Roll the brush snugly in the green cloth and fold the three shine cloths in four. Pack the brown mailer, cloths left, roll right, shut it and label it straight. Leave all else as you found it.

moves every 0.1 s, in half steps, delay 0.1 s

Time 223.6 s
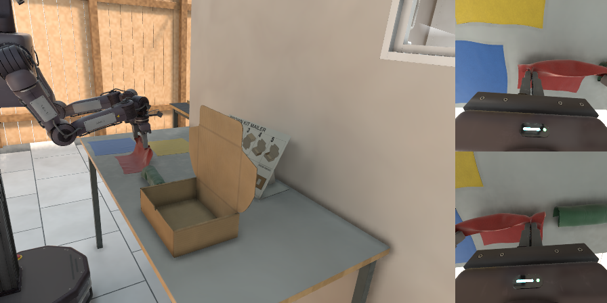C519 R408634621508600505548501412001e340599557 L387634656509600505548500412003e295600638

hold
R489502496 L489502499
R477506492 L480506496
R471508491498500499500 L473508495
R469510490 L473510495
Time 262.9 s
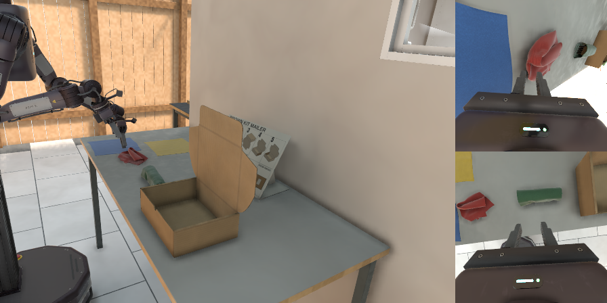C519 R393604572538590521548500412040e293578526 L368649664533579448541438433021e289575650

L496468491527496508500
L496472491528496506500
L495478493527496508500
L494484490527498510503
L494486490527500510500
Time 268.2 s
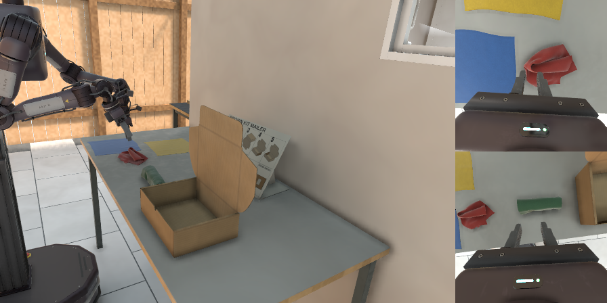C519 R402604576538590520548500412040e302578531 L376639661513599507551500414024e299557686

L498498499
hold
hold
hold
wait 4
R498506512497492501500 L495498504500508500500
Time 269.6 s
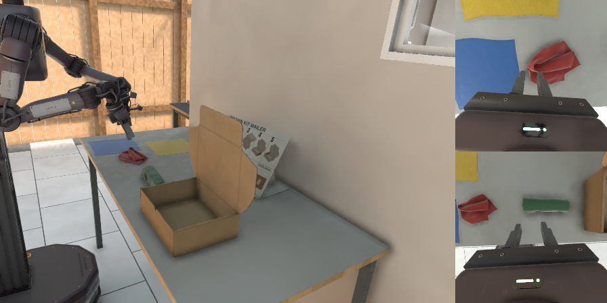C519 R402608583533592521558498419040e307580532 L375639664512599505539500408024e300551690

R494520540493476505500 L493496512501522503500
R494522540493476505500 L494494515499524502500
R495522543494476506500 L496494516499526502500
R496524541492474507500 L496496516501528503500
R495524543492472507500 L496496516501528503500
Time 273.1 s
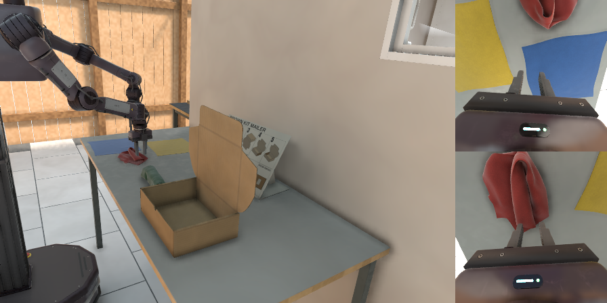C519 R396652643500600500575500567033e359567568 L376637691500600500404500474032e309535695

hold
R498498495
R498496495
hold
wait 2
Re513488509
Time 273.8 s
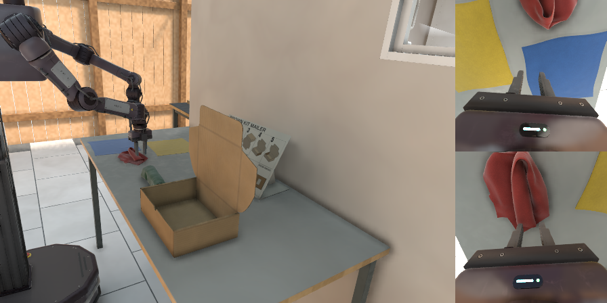C519 R396652642500600500575500567033e359567568 L376637691500600500404500473032e309535695

Re526476514
R499498497e533468518
Re534466521
Re531464523
Re527462526
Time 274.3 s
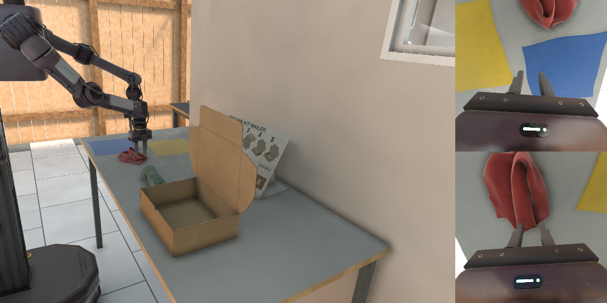C519 R396653642500600500575500567033e366561571 L376637691500600500404500473032e309535695

Re521462528
Re517464527
Re513464530
Re511466531
Re506468531
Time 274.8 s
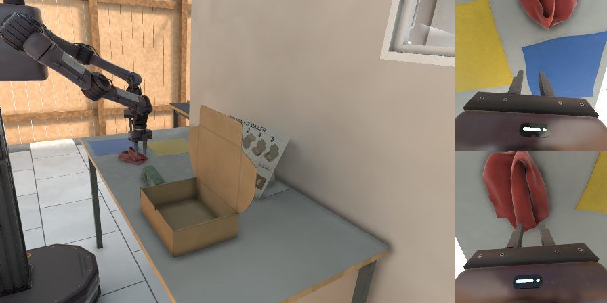C519 R396653642500600500575500567033e371552577 L376637691500600500404500473032e309535695

Re500470530
Re498472529
Re497476526
Re497480523
R497496494
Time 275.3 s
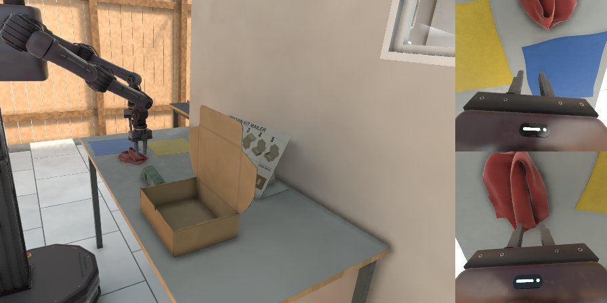C519 R397653643500600500575500566033e373546582 L376637691500600500404500473032e309535695

hold
hold
hold
R487498486500508500497e504498497
R479498480500516500500e516502479
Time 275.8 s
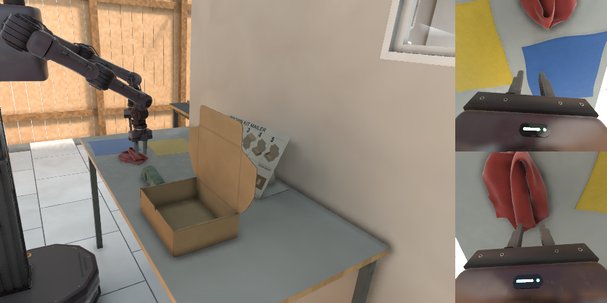C519 R396652642500600500575500566033e374546580 L376637691500600500404500473032e309535695

R478498477500520500500
R477502476500522500500
R483506482500520500500
R490510490500516500500
R496514495500510500500
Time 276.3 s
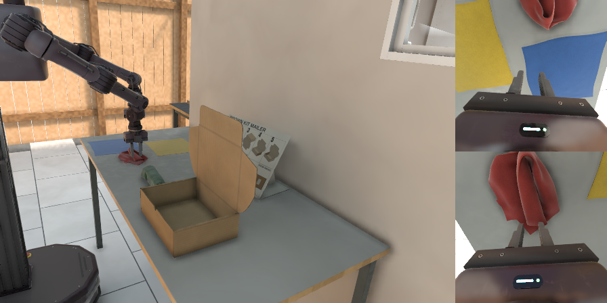C519 R391654638500600500586500551030e377549574 L376637691500600500404500473032e309535695

R497520496
R497522496
R497520496
R497512496
hold
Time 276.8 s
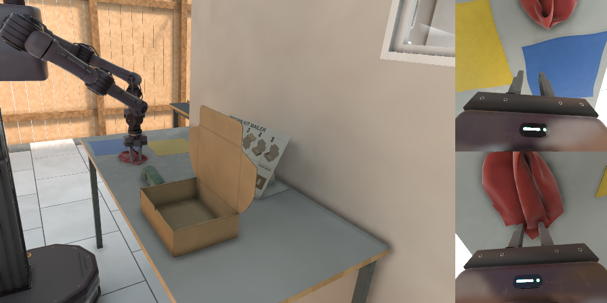C519 R391660638500600499588500548030e373550577 L376637691500600500404500473032e309535695

hold
hold
R498496495500500500490
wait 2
R497498496
hold
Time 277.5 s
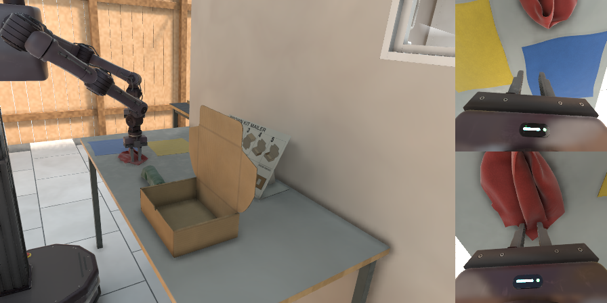C519 R391660638500600499588500548020e373550577 L376637691500600500404500473032e309535695

hold
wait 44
R497496496502500501490
hold
hold
hold
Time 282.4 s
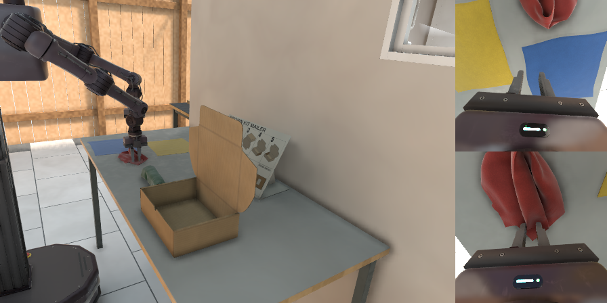C519 R391660638500600500588500548016e373550576 L376637691500600500404500473032e309535695

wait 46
R498498495500500500495
R498498495500500500495
R497498496500500500495
hold
hold
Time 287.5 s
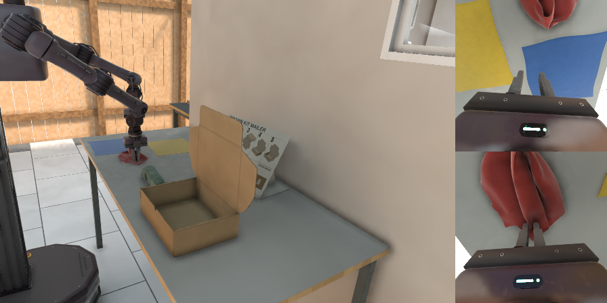C519 R391660638500600500588500548002e373550577 L376637691500600500404500473032e309535695

hold
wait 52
R497488496503500499500
R497476496506500501500
R500472496511502506500
R499472493514502508500
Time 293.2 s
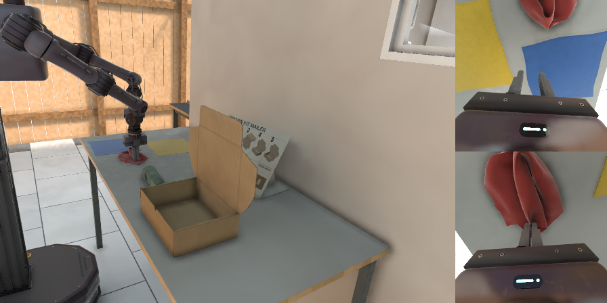C519 R391656638498600504588500548002e378550571 L376637691500600500404500473032e309535695

R497470489518500510500
R495470484523498512500
R493474480525500513500
R489478478525500513500
R486482479523500512500
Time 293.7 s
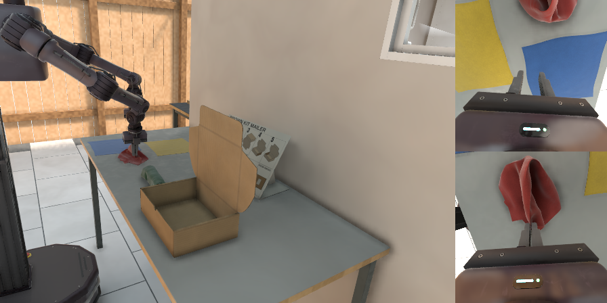C519 R390649634487596524588500548002e386551550 L376637691500600500404500473032e309535695

R485486481521500511500
R484492480519500510500
R484494482516500509500
R491496488
hold
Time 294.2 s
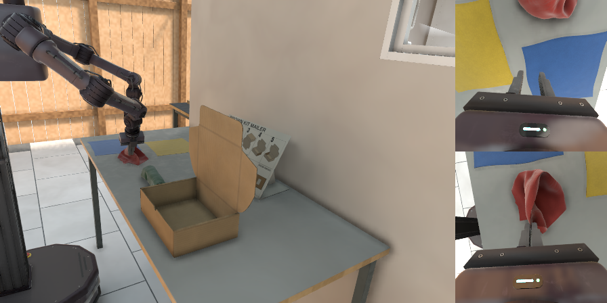C519 R386647630480590538588500548002e386552537 L376637691500600500404500473032e309535695

hold
hold
R498498499
R498498499
R497498501
hold
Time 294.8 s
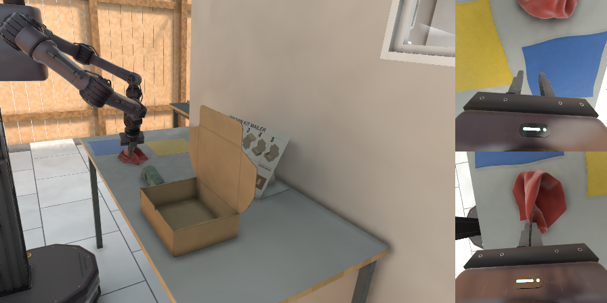C519 R386647630480590538588500548002e386552537 L376637691500600500404500473032e309535695

hold
hold
R497484501498500499500 L496498498497498496500
R498470504495500497500 L495496497496496495500
R497464505493500496500 L492498498493496496500
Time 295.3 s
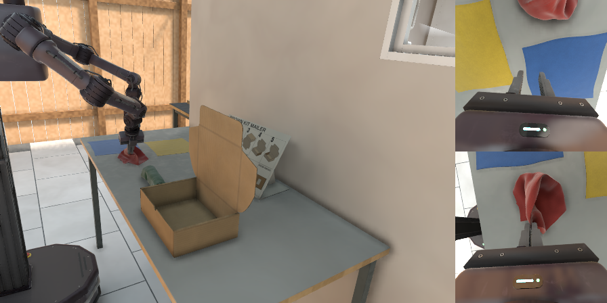C519 R386644631481591536588500548002e387551537 L376637691502600498404501472032e307535696

R495460509493500496500 L493498496491498495500
R498456508491500495500 L493498496491496495500
R499454506491498495500 L493496496491496495500
R500450504489498494500e516474525 L493498492489496494500
R501448503489500494500e515472526 L491500491488494493500
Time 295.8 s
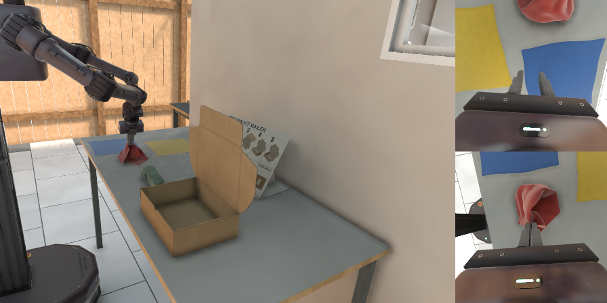C519 R386632633485595529588500548002e390546541 L374637690506599489405503469032e303536699

R503444504491500495500e513474523 L491500488483492493500
R505442503493500496500e511474522 L492500486481492492500
R505442503493500496500e511474522 L493504480480490491500
R508440502493500496500e513470523 L494504478478490490500
R508440502495500497500e518456526 L492506477477490492500
